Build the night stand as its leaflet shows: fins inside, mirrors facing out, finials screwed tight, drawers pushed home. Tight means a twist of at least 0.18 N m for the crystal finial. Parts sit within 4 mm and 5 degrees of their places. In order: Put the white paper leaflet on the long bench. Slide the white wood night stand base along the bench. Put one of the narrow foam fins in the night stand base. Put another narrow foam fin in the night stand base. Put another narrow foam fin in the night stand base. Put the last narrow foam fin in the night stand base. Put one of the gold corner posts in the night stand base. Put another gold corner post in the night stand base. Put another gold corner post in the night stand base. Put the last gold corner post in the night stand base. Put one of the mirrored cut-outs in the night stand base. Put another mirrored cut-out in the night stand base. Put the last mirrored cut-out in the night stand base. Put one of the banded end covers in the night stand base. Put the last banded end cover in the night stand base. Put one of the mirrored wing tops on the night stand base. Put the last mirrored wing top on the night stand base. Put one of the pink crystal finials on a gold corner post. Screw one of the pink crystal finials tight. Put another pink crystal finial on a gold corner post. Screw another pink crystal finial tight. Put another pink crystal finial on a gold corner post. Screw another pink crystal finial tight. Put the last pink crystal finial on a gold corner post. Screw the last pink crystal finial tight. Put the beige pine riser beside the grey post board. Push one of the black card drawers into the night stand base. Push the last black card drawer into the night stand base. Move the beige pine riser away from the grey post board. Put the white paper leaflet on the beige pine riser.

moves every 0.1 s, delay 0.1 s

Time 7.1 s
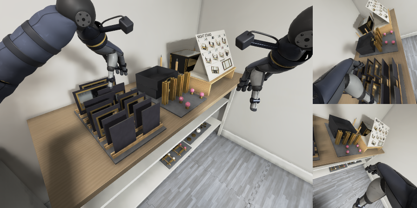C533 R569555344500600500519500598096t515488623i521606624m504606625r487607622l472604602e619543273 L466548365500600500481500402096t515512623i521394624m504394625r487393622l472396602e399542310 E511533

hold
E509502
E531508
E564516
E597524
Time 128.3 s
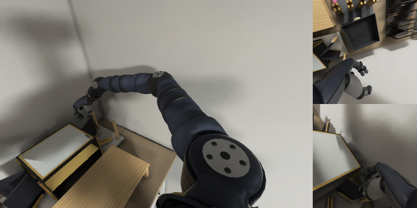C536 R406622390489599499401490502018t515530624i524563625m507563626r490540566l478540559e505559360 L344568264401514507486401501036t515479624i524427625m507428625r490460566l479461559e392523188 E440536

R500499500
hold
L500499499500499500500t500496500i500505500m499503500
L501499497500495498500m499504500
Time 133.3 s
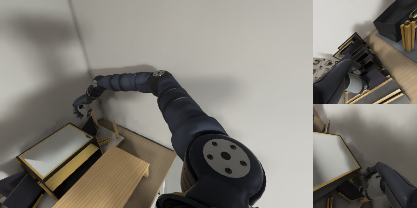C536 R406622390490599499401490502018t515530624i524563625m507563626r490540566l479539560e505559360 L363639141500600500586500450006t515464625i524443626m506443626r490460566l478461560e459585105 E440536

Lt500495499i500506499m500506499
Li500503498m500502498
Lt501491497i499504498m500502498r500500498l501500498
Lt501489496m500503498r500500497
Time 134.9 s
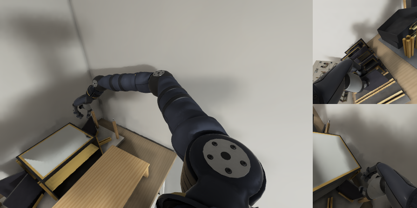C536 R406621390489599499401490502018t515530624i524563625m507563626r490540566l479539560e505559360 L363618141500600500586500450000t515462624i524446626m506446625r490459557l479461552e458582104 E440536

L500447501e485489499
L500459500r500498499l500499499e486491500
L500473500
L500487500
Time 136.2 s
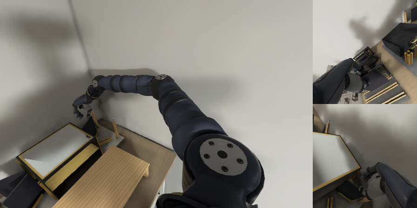C536 R406621390489599499401490502018t515530624i524563625m507563626r490540566l479539560e506563360 L363593141500600500586500450000t515462624i524446626m506446625r490457556l478459551e451577104 E440536

Re501518498
Re500519497
Re500520496
R500500500e498518496
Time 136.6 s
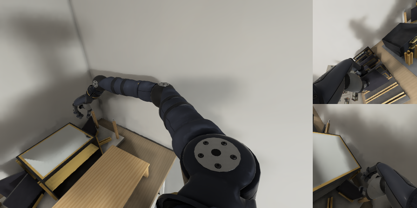C536 R406621390489599499401489502018t515530624i524563625m507563626r490540566l479539560e506571359 L363593141500600500586500450000t515462624i524446626m506446625r490457556l478459551e451577104 E440536

Re497518495
Re496519494
Re495519494
Re494518493
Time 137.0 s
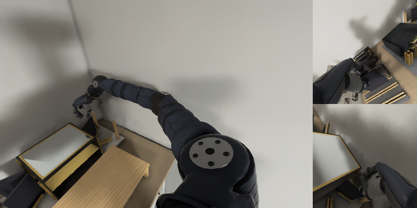C536 R406621390489599499401489502018t515530624i524563625m507563626r490540566l479539560e505581356 L363593141500600500586500450000t515462624i524446626m506446625r490457556l478459551e451577104 E440536

Re493518492
Re491518491
Re490518490
Re489517489
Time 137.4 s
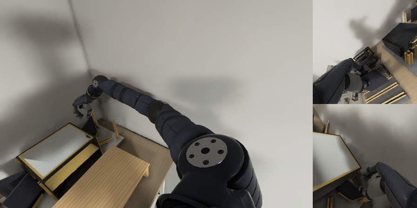C536 R406621390489599499401489502018t515530624i524563625m507563626r490540566l479539560e501589352 L363593141500600500586500450000t515462624i524446626m506446625r490457556l478459551e451577104 E440536

Re488516488
Re486515487
Re485514486
Re484512486
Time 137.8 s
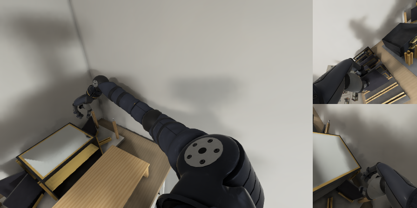C536 R406621390489599499401489502018t515530624i524563625m507563626r490540566l479539560e497594348 L363593141500600500586500450000t515462624i524446626m506446625r490457556l478459551e451577104 E440536

Re483511486
Re485508488
hold
hold
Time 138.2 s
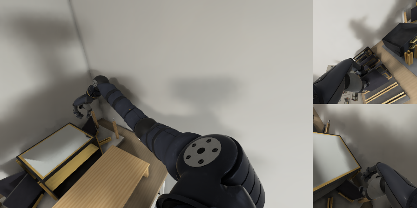C536 R406622390489599498401489502018t515530624i524563625m507563626r490540566l479539560e490599342 L363593141500600500586500450000t515462624i524446626m506446625r490457556l478459551e451577104 E440536

hold
R500498500
R500491498
R499481496
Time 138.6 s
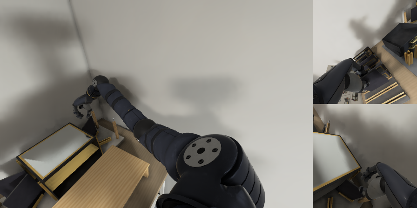C536 R406621390490599499401490502018t515530624i524563625m507563626r490540566l479539560e490599342 L363593141500600500586500450000t515462624i524446626m506446625r490457556l478459551e451577104 E440536

R499468492500501501500
R498458487500502502500
R498451480500503502500
R497448473500504503500
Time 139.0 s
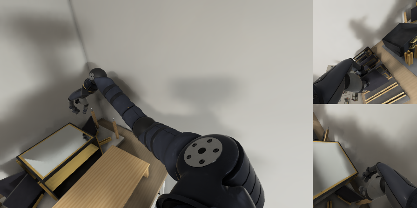C536 R405606386488599499401488505018t515530624i524563625m507563626r490540566l479539560e489596343 L363593141500600500586500450000t515462624i524446626m506446625r490457556l478459551e451577104 E440536

R497450465500505504500
R499455460500506504500
R502461455501507505500
R505466451501508505500e492510488
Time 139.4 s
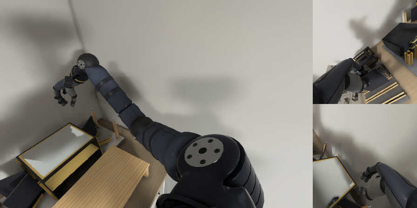C536 R404585371482598502403482513018t515530624i524563625m507563626r490540566l479539560e487597342 L363593141500600500586500450000t515462624i524446626m506446625r490457556l478459551e451577104 E440536

R510474446501509506500
R515481445501510507500
R520491450502510506500
R521498457502509505500
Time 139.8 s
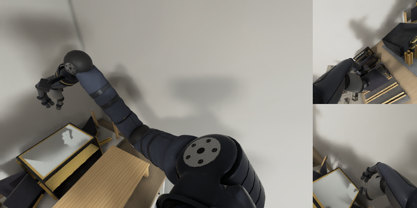C536 R409575348472596507408471526018t515530624i524563625m507563626r490540566l479539560e486605336 L363593141500600500586500450000t515462624i524446626m506446625r490457556l478459551e451577104 E440536

R518504470501506504500
R513507481501504502500
R506505492500502501500
R502502498
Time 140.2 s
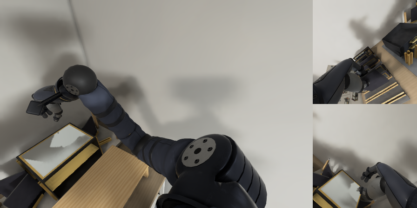C536 R415576336468594513412465533018t515530624i524563625m507563626r490540566l479539560e488610332 L363593141500600500586500450000t515462624i524446626m506446625r490457556l478459551e451577104 E440536

R500501500
hold
B500500499
B500500492
L500500500 B500500479
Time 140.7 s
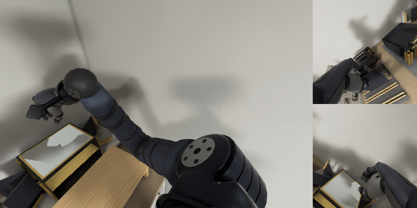C536 R416577336468594512412466533018t515530624i524563625m507563626r490540566l479539560e489610332 L363593141500600500586500450000t515462624i524446626m506446625r490457556l478459551e450577105 E440536

B500500464
R501500503 L499499502 B500500450
L499499503 B500500439
B500500432
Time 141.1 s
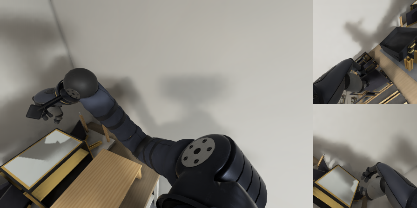C536 R416577336468594512412466533018t515530624i524563625m507563626r490540566l479539560e491610333 L363593141500600500586500450000t515462624i524446626m506446625r490457556l478459551e448577106 E440536

R501500501 B500500428
B500500427
B500500429
R501500500 B500500435
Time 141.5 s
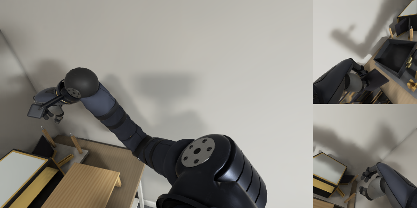C536 R416577337468594512412466533018t515530624i524563625m507563626r490540566l479539560e491610333 L362593141500600500586500450000t515462624i524446626m506446625r490457556l478459551e447577106 E440536

B500500444
R500500499 B500500456
L501500499 B500500469
B500500484
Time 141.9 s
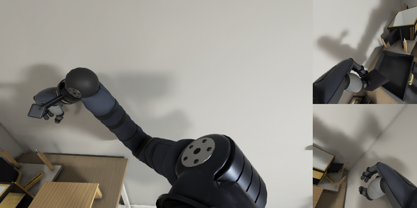C536 R416577336468594512412466533018t515530624i524563625m507563626r490540566l479539560e490610332 L362593141500600500586500450000t515462624i524446626m506446625r490457556l478459551e449577104 E440536

R499499498 L501500497
hold
hold
R500500500 L500500501
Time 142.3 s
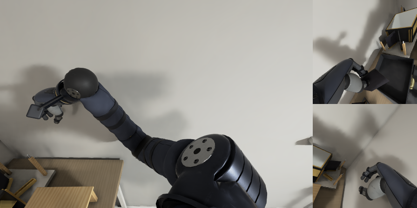C536 R416577336468594512412466533018t515530624i524563625m507563626r490540566l479539560e488610332 L363593141500600500586500450000t515462624i524446626m506446625r490457556l478459551e451577104 E440536

hold
hold
hold
hold
